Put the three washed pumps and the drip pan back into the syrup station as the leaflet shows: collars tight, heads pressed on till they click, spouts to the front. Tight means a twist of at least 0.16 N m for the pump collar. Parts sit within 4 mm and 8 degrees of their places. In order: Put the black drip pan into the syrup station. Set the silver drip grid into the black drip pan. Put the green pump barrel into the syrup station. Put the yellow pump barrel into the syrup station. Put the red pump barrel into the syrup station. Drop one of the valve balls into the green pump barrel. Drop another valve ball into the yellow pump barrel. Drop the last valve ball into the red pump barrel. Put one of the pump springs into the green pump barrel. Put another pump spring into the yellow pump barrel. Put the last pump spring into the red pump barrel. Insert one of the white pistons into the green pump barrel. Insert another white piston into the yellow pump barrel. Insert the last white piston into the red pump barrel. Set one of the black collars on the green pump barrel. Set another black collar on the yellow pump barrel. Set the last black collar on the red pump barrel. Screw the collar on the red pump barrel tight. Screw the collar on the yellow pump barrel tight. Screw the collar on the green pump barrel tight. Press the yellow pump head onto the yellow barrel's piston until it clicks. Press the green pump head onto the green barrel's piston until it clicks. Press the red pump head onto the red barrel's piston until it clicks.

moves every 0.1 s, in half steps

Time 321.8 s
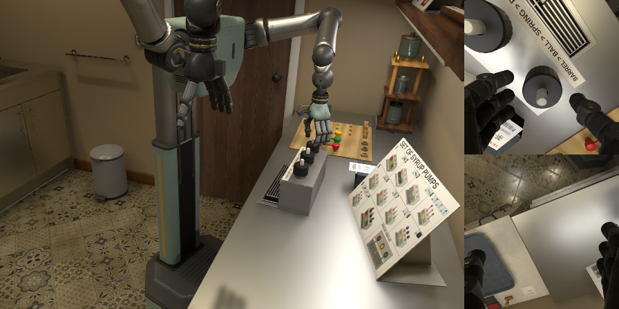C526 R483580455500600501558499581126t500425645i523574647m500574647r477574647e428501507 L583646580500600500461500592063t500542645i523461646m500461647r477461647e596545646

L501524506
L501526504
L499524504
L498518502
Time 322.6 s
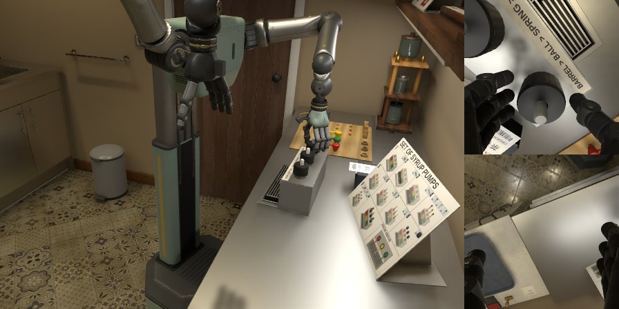C526 R483580455500600501558499581126t500425645i523574647m500574647r477574647e428501507 L583653580500600500461500592063t500542645i523461646m500461647r477461647e597548644

Lt500498500i500502500m500502500r500502500
L500498502500502500500t500495500i500505500m500505500r500505500
L500498502500506500500t500491500i500509500m500509500r500509500
L499498504500512500500t500489500i500511500m500511500r500511500
L499500504498528500500t500499500i500501500m500501500r500501500
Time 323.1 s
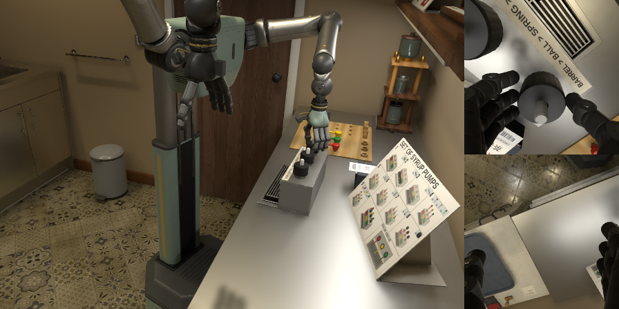C526 R483580455500600501558499581126t500425645i523574647m500574647r477574647e428501507 L583653580500600500466500594049t500535645i523468647m500468647r477469647e597548644

L499500504498548500500t500496499i500501499m500502499r500501499
L498498502500574500500t500492498i500502499m500505499r500502499
L500498502500594500500t500488497i500505499m500507499r500505499e492478485
L500500502500602500500m500507499
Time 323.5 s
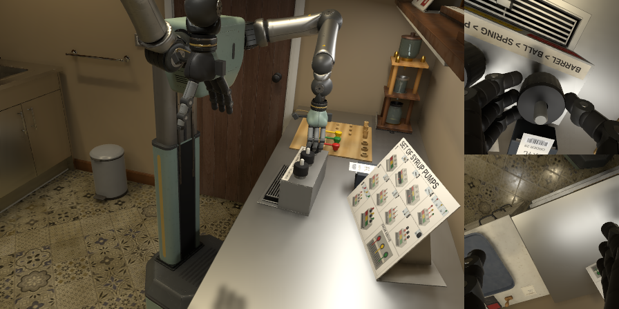C526 R483579455500600501558499581126t500425645i523574647m500574647r477574647e428501507 L583653580500600500517500599048t500533644i523471646m500467647r477471646e596545643

L498498502498604500500t500488498i500505500m500510499r500505500
L498498500498604500500t500488498i500504500
L498498500500606500500m500511498r500504499e492478489
L498498500500606500500t500487497i500502500m500512498r500504499
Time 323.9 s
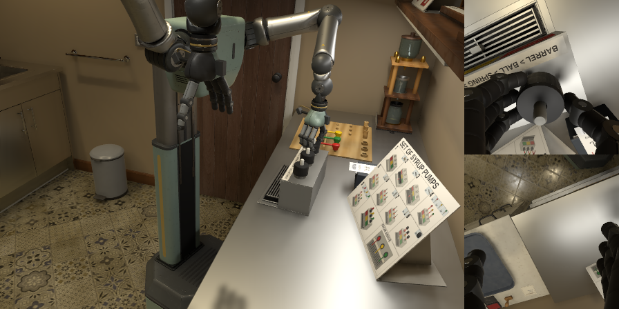C526 R484580455500600501558500581126t500425645i523574647m500574647r477574647e428501507 L583653580500600500582500557047t500532645i523476646m500467647r477474646e595541642

L498498500500606500500
L496498501498604500500e497498496
L496500501498606500500
L496498503498606500500e502508500
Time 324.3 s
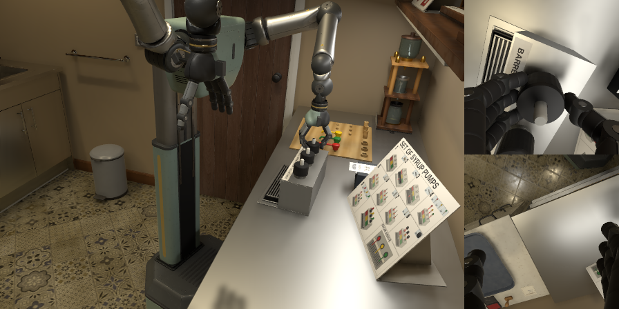C526 R484580455500600501558499581126t500425645i523574647m500574647r477574647e428501507 L583653580500600500598500481046t500532645i523476646m500467647r477475646e594539641

L496498503500606500500
L496500503500606500500e499500494
L494498503500604500500e502506500
L494498503498604500500
